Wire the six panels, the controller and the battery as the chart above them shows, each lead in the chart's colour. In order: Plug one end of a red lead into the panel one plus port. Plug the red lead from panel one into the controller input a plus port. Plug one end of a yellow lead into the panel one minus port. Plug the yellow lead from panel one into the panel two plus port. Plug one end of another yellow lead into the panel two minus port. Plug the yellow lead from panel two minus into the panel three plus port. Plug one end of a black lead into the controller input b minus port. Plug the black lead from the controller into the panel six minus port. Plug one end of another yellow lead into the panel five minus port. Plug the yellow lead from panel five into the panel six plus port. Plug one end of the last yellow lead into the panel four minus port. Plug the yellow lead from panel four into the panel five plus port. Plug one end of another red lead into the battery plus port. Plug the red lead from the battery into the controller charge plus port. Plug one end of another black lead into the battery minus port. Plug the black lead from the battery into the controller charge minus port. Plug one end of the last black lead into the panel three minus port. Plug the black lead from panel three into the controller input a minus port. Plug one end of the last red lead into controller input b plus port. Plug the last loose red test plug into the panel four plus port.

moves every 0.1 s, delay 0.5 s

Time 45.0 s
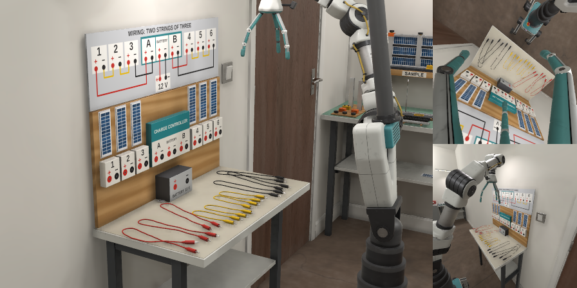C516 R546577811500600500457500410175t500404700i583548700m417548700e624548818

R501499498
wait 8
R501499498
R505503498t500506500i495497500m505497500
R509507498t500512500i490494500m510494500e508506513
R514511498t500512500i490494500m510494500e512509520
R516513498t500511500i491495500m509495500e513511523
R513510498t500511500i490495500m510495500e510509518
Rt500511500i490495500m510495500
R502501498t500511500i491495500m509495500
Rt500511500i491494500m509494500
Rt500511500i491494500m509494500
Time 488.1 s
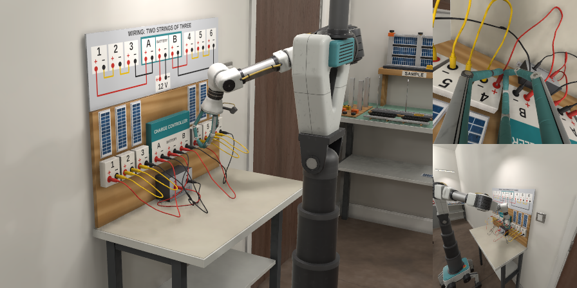C516 R486668832478596515442500418001t500489699i503501698m496505699e589573819

R502498497503500504500t500502500i502503500m498499499
R503499497506500509500t500499500i506505501m494501500
R504500497509500514500i506505501
R506503497514499519500m495501501
R507504496517499523500
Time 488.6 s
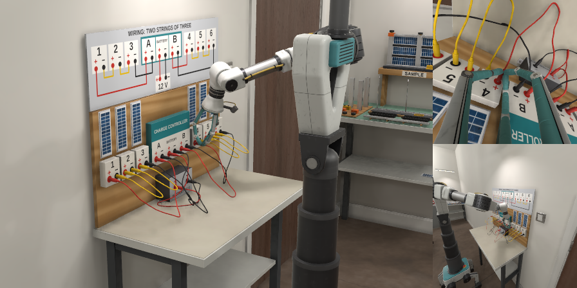C516 R485667833475595517442500418001t500489699i504501699m496505699e591572819

R507505494518498526500m499501500
R507505494518497527500
R507506494517497527500e531521489
R507507495517497526500e522522489
R506508495518497527500e514526489
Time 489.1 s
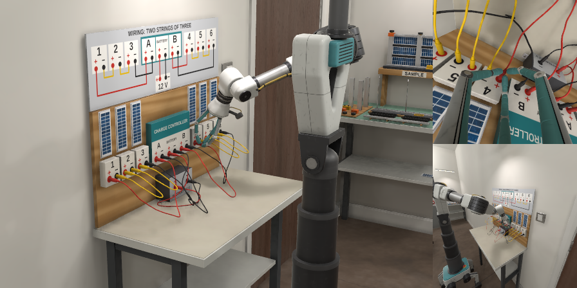C516 R485667833459587529442500418011t500488699i510506699m490506700e600575818

R505509496519497528500
R505510496520496531500i500499500
R504509495519496530500
R503507495516496526500
R501503495511497519500
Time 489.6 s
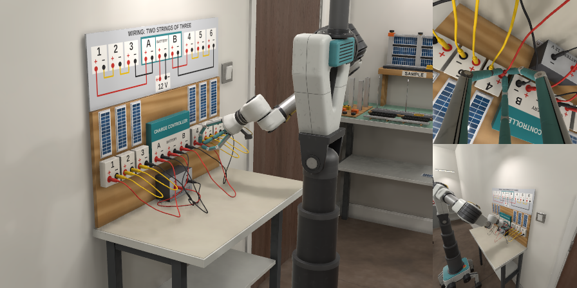C516 R486667834431555547444500417012t500488699i510507700m489506699e614584814

R499500496
R498499497t500504500i496497500m504497500
hold
Rt500504500i495498500m504497500
R500498499t500499500i499500500m504498500
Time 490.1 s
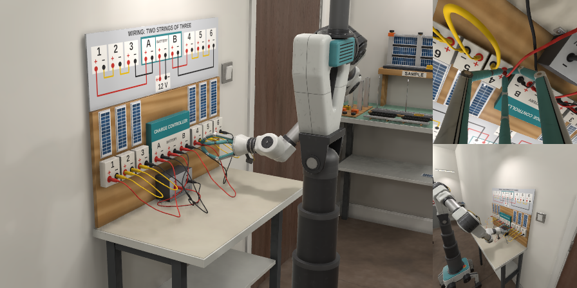C516 R487669834415510552447500415012t500488699i511506700m489507699e613599809

Rm505498500
Rt500505498i493496497m506497497
Rt500509498i489494496m508495496
hold
R500498499t500508497i489493495m508495496
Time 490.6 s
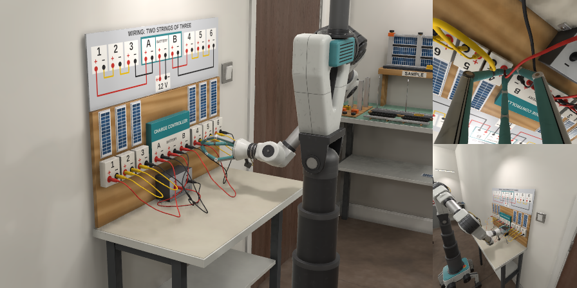C516 R487669833414503552448500414005t500490700i508505700m493504700e611603807

R499497500t500509497i488492495m510494496
R498497501t500510496i486491494m512493495
R497497502t500511496i485490493m513493494
R495497503t500512496i484489493m514492494
R493497504t500513495i482489492m515491493
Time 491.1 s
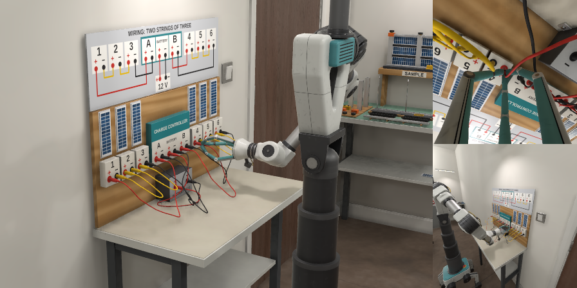C516 R487668833414503552448500414002t500491699i507505700m495503699e611603807

R492497504t500514495i481488491m516490493
R491498505t500515494i480487490m517490492
R490498506t500516494i479486490m519489491
R490498506t500517493i478485489m520488490
R489498507
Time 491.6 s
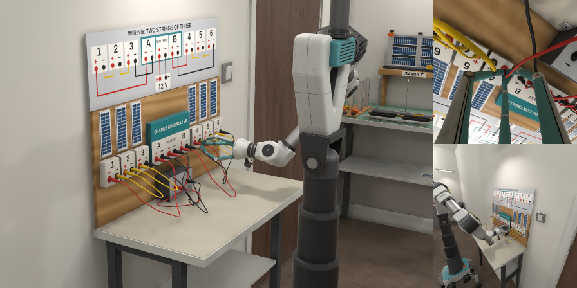C516 R486668833414504551449500414001t500492699i506505700m496503698e611603808

R487498509
R486498509
hold
hold
R493499505e495498502
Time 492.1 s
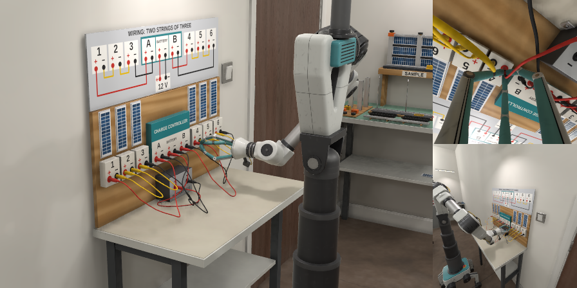C516 R485668834414504551449500414001t500492698i506505699m496503697e610603808

R499500501
R502500499
R503500497m520488491
R504500497t500511496i485489493m513492494
R504499496t500500499i498497498m500500499
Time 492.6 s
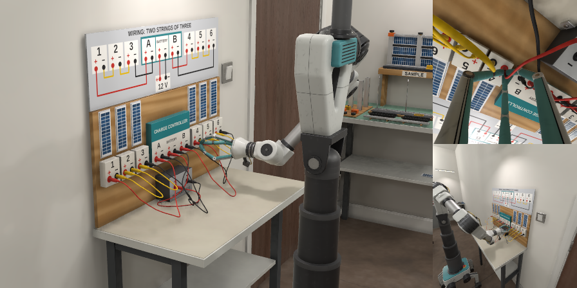C516 R485668834414504551449500414001t500492698i506505699m496503697e610603807

R506498495t500492501i508502500m491505501
R509497493t500491501i509503500m490506501
R517496488t500492502i510503501m491505502
R524496484500500498500t500497501i504502501m496502501
R535493477497500495500m499500500
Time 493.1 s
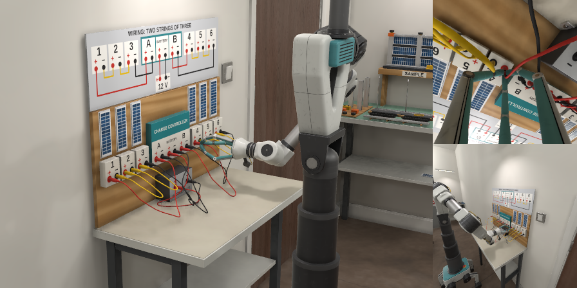C516 R486668834414503551449500414001t500492698i505505699m496503698e610602808

R543489473495500492500t500498500i502502500m497501500
R546485470493500488500t500492500i507504500m493504500
R544481471492500486500t500487500i511507500m488507500
R540477473490500484500t500484500i514508500m486509500
R537473476490500484500t500487500i511507500m488507500
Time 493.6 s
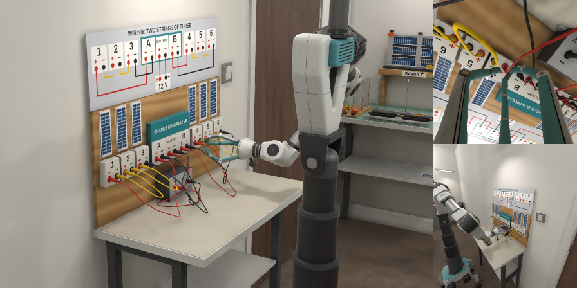C516 R492668830415505552448500414022t500482700i515508700m485509700e614601808

R533471478491499486500m493504500
R528471480493499489500
R521475484
R515480489498500497500i501500500
R508488493
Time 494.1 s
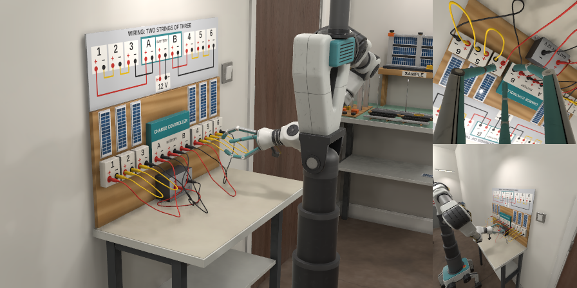C516 R513661818419530550448500415057t500465700i530517700m470517700e633580809

R504493497
hold
hold
hold
hold
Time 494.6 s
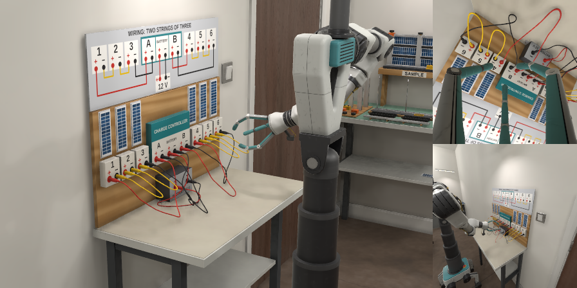C516 R522653812422542547448500414062t500462700i532519700m467519699e640567808

hold
hold
hold
hold
hold
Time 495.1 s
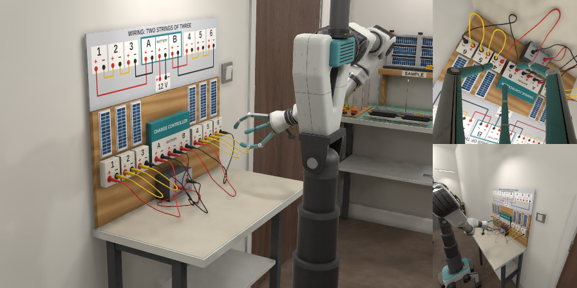C516 R522652812422542547448500414063t500462700i533519700m467519699e641566807

hold
hold
hold
hold
hold
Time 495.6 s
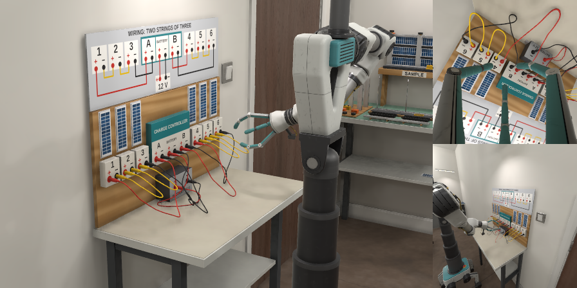C516 R522652812422542547448500414063t500462700i533519700m467519699e641566807

done
